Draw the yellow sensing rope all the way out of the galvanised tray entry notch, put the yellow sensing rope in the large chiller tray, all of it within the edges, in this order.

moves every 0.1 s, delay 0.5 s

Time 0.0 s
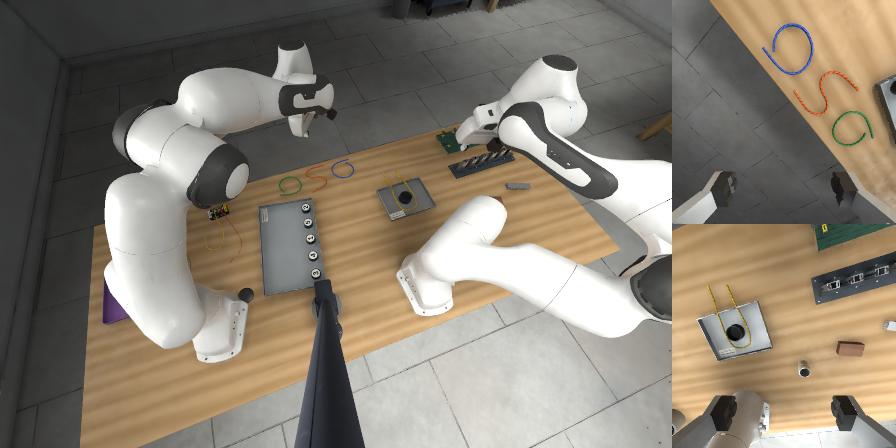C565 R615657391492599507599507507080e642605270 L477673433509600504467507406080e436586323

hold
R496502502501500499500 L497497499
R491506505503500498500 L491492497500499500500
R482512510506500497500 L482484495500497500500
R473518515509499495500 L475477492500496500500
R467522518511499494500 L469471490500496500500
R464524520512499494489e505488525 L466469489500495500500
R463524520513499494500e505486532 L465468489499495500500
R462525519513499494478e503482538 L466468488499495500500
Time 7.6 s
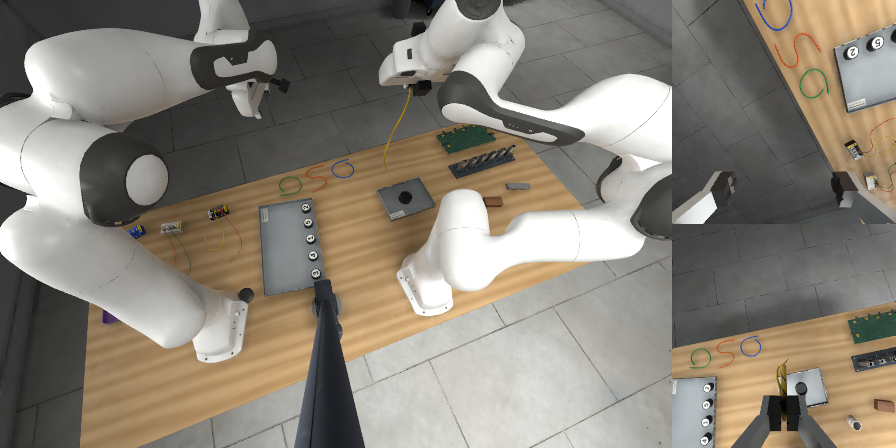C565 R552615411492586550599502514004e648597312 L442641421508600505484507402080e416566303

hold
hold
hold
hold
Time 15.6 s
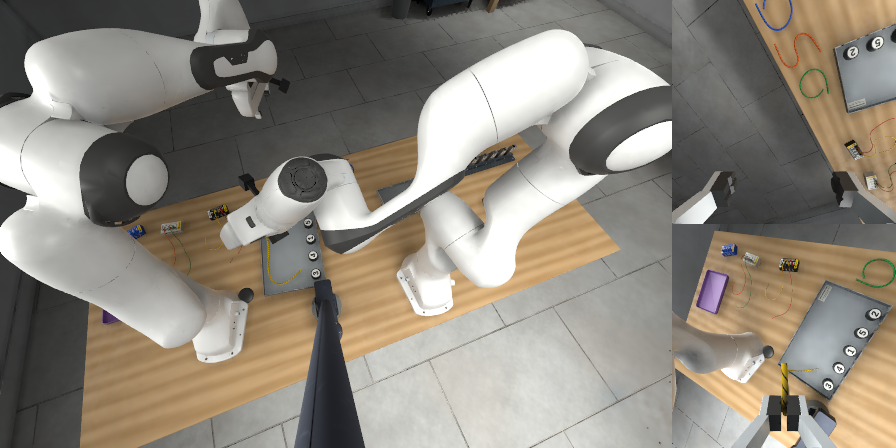C565 R455641314454587514572528563004e588561325 L442641421508600505484507402080e416566303

R500537536504499498500
R503538534504498498500
R509538531504497498500
R515539528504497499500
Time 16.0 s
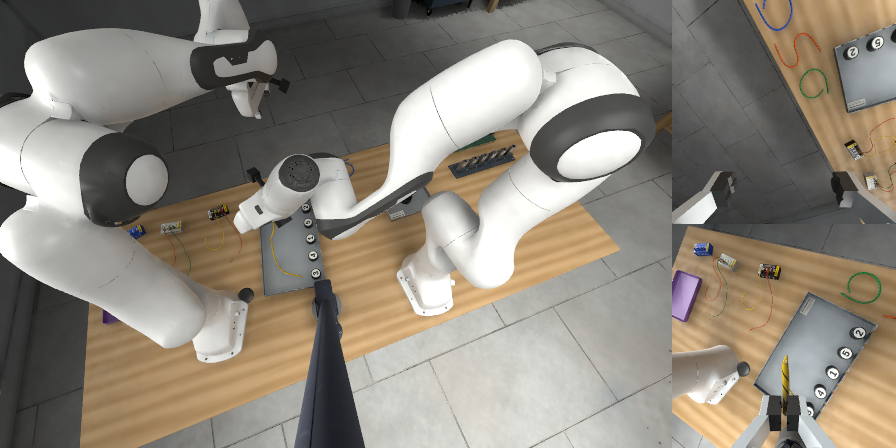C565 R454656332457588519572521566004e577560321 L442641421508600505484507402080e416566303

R516539524504497499500
R513539522503496499500
R502538521503495499500
R490538520503495499500
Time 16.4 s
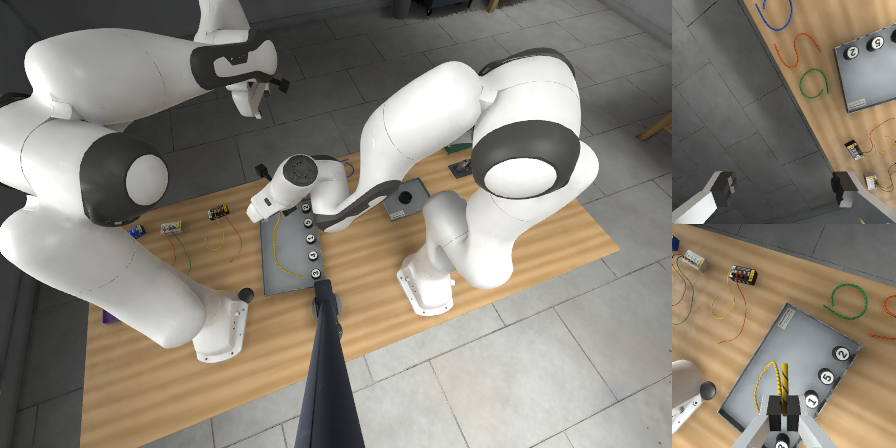C565 R454672348461589523571513569004e561561316 L442641421508600505484507402080e416566303

R480536516502496499500
R474534512502496499500
R472531503502496500500
R474528494502497500500
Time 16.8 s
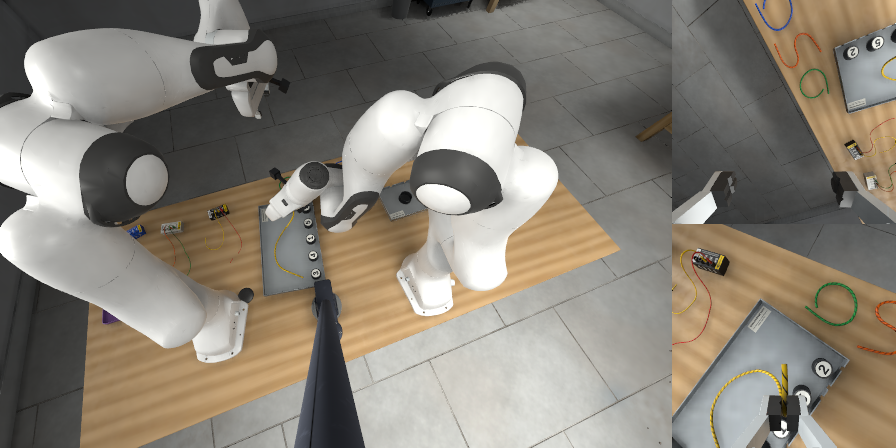C565 R461689360461588526567508574004e544567314 L442641422508600505484507402080e416566303

R478524488502497500500
R481519484502497500500
R486513487502498500500
R491508491502499500526
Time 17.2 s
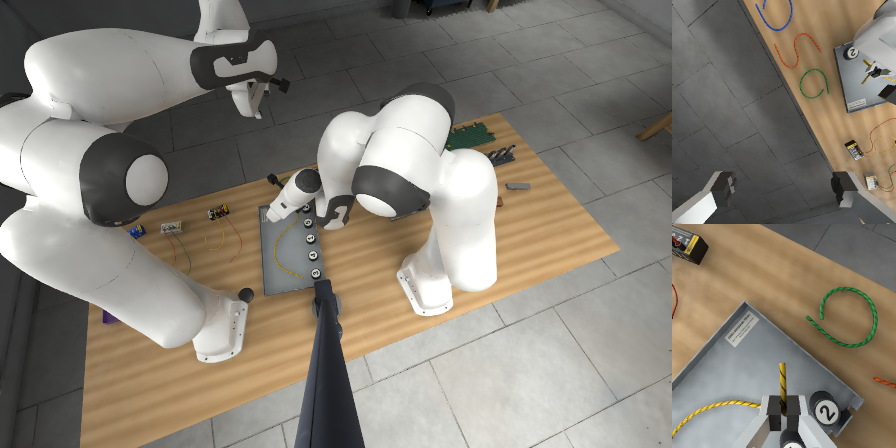C565 R453706367461588526562504578004e526580319 L442641421508600505484507402080e416566303

R495504496
R498502498500500500500
hold
R500500499
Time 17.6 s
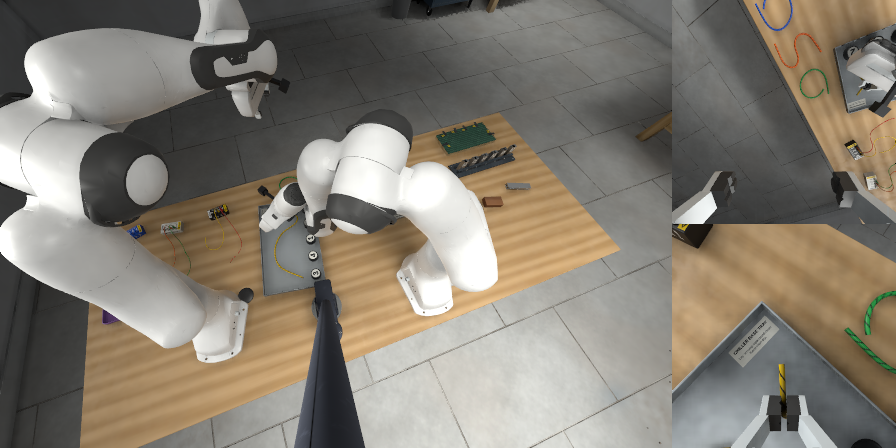C565 R443717363461588526558502581004e515591316 L442641421508600505484507402080e416566303

hold
hold
hold
hold
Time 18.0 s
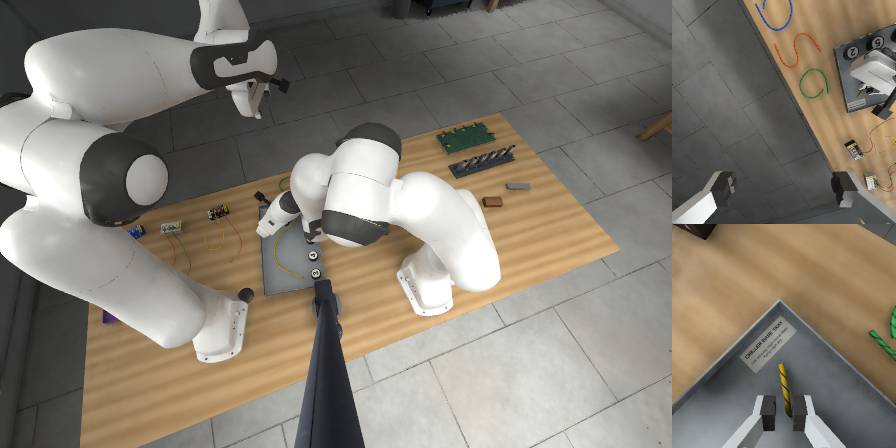C565 R441720360461588528558500582020e513593313 L442641421508600505484507402080e416566303

R502491499
R505481497500500500525
R505472494
R506468491500501499540
R503464486500500500540
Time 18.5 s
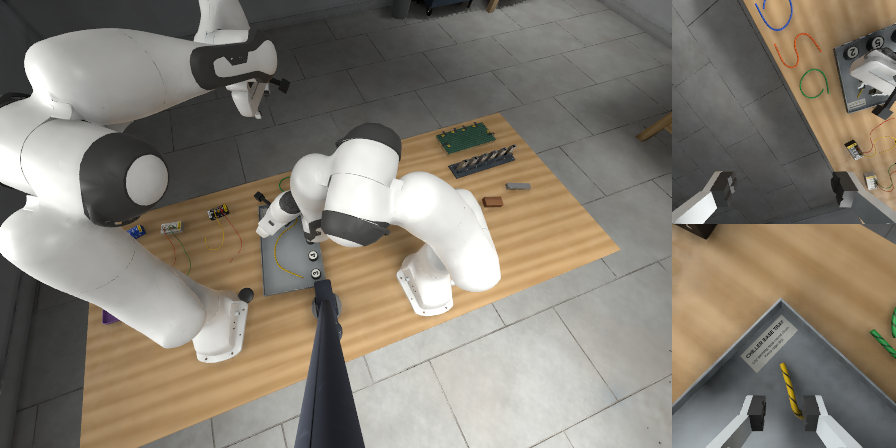C565 R441720360461588528558500582030e513593313 L442641421508600505484507402080e416566303

R501463482500500500500
R500463479
R500464479
R500469483
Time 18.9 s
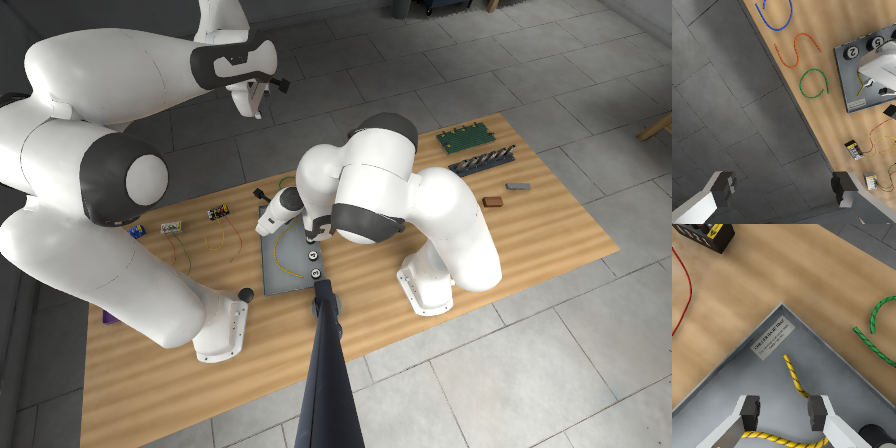C565 R443712359460588528558500582040e517587312 L442641421508600505484507402080e416566303

R501476487e523486496
R500487492e513493497
Re504498499
R500500500
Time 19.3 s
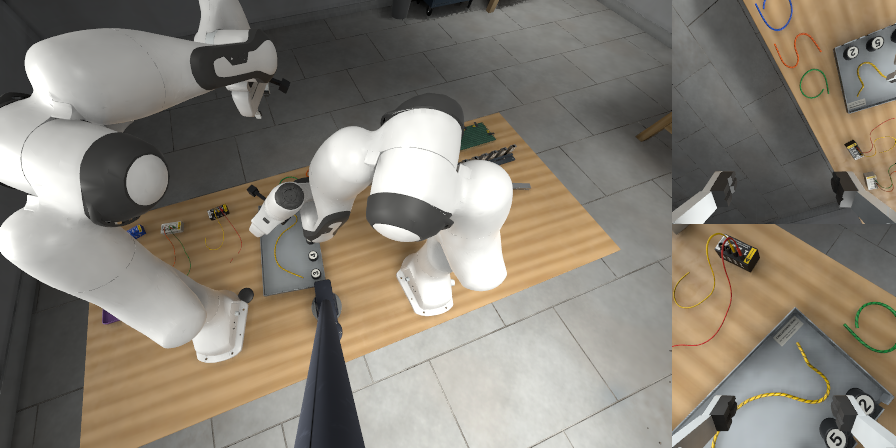C565 R444694350460587528558500582080e530575308 L442641422508600505484507402080e416566303

hold
hold
hold
hold
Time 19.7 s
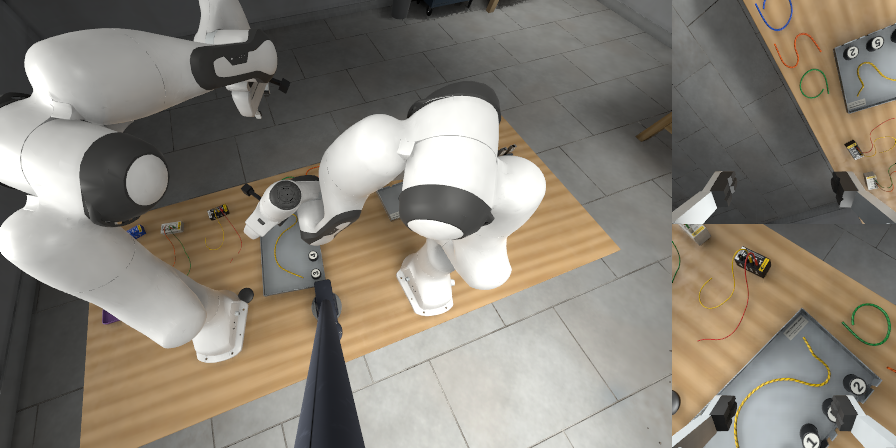C565 R444686345461588528558500582080e540569306 L442641421508600505484507402080e416566303

hold
hold
hold
hold
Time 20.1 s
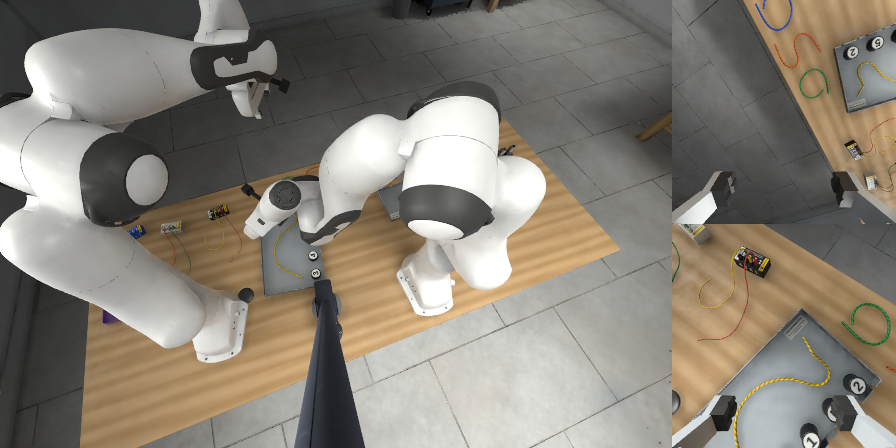C565 R444686345461588528558500582080e540569306 L442641421508600505484507402080e416566303

hold
hold
hold
hold
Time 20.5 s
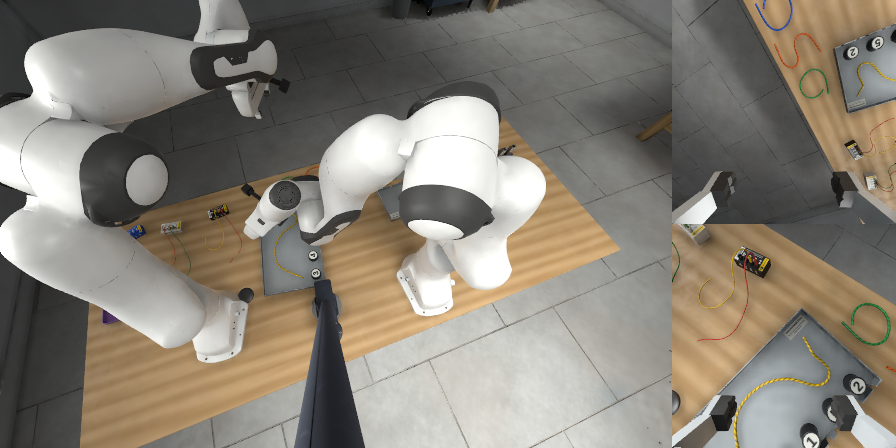C565 R444686345461588528558500582080e540569306 L442641421508600505484507402080e416566303

done
